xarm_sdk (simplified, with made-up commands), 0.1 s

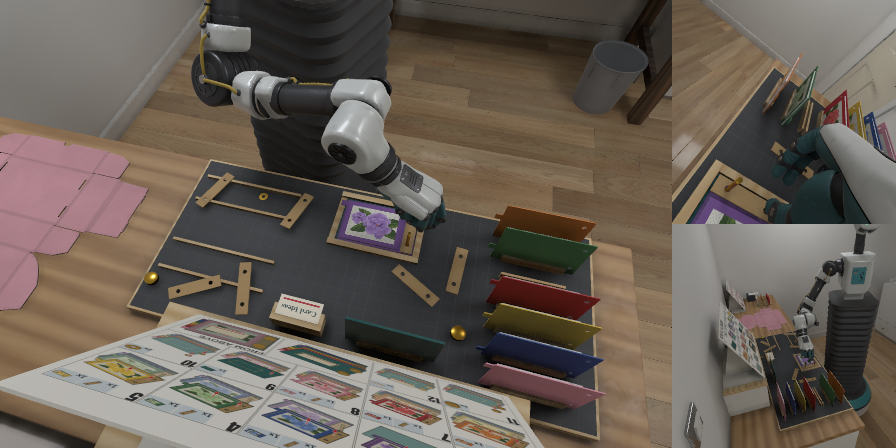R 475 -333 93, 3 3 -100, 94 34 4, 21, tips 15 29 124, 23 64 126, 6 65 126, -10 40 66, -22 39 59. Base. Camera 621 -739 725, -34 41 -85, 80 60 -3
arm.set_servo_cartesian([474.6, -333.0, 93.1, 177.6, -1.0, 109.7])
arm.set_gripper_position(182)
arm.move_thumb(15.2, 29.0, 124.1)
arm.move_index(23.4, 64.3, 125.5)
arm.move_middle(6.0, 64.9, 125.6)
arm.move_ring(-9.8, 40.2, 66.3)
arm.move_little(-21.7, 39.4, 59.2)
base.move(0.0, 0.0, 0.0)

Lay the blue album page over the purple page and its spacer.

arm.set_servo_cartesian([486.8, -340.5, 99.4, 176.3, -2.8, 104.5])
arm.set_gripper_position(130)
arm.move_thumb(15.2, 31.4, 123.7)
arm.move_index(23.4, 62.3, 125.0)
arm.move_middle(6.0, 62.9, 125.1)
arm.move_ring(-9.9, 40.4, 65.8)
arm.move_little(-21.3, 39.3, 58.9)
